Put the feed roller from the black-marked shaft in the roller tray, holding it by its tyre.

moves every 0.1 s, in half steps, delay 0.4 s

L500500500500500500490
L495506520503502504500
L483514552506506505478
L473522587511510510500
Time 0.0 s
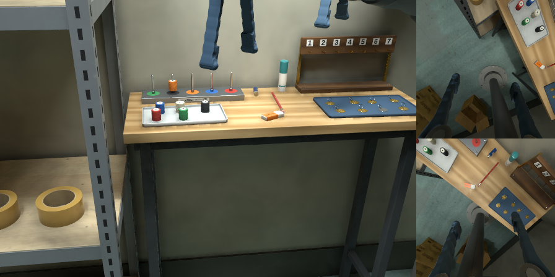C526 R577544501500600500557500582124e642490552 L513548433500600500557500582124e501491351

L465528612513512513469
L462532626514514516500
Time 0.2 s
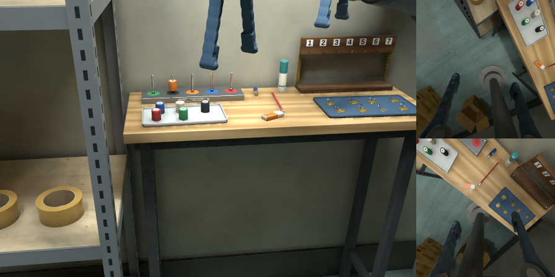C526 R577544501500600500557500582124e642490552 L513548433500600500557500582124e501491351

L461532633516514517487
L460532634516514517500
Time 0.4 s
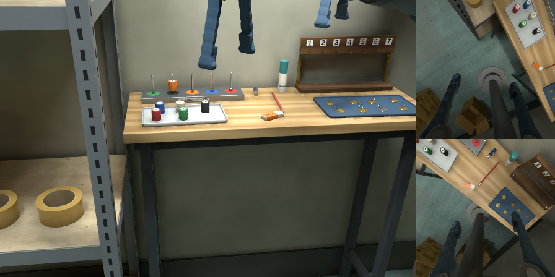C526 R577544501500600500557500582124e642490552 L512550437498600502558499581110e501491353

L459532633519514516488
L459534633519514516500
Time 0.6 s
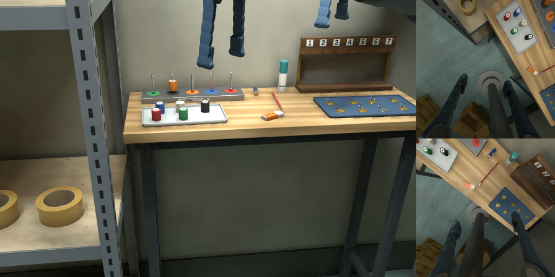C526 R577544501500600500557500582124e642490552 L509552447495600505561499579089e499492359

L460534634518514518487
L460534634518516518500
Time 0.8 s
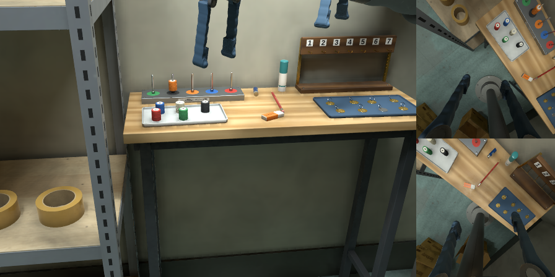C526 R577544501500600500557500582124e642490552 L505555458491599510564499577076e498492367

L460534634518516518492
L459536633518516518500
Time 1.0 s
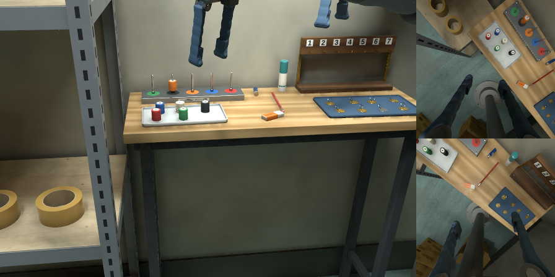C526 R577544501500600500557500582124e642490552 L502557469487598515567498574065e497494375

L458538631518514518500
L459542629518514518500
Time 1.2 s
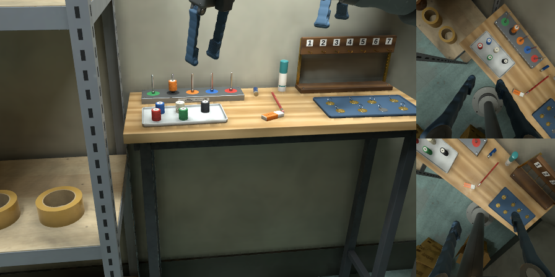C526 R577544501500600500557500582124e642490552 L499560480483597519570498571052e497496383

L457546628518514518500
L458554622517514515500
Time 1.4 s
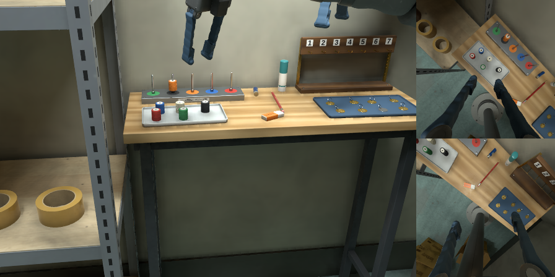C526 R577544501500600500557500582124e642490552 L495563491480595525574498568044e498498390

L457560615513512513500
L461560597511508510500
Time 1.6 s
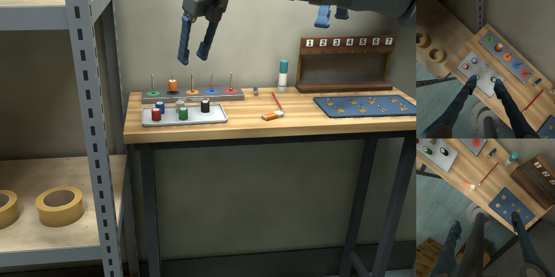C526 R577544501500600500557500582124e642490552 L492566502477593530576498565044e499501398

L467556575
L479542548
